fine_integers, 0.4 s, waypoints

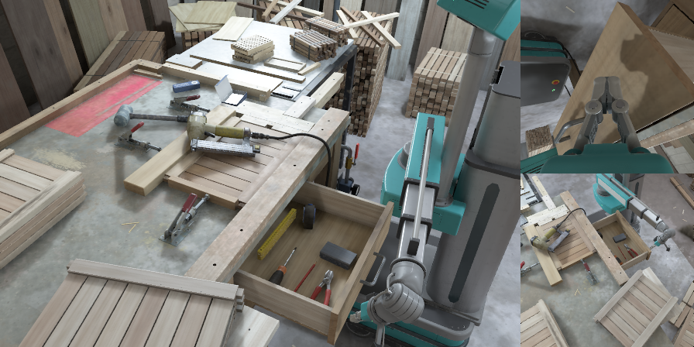R 37 689 77, 53 -17 -83, 78 49 39, 0. Camera -122 1485 1122, 38 -70 -60, -88 -48 0
3681,68874,7699,13338,21819,1795,0

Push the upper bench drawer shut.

3655,68889,2959,13301,21773,1813,38
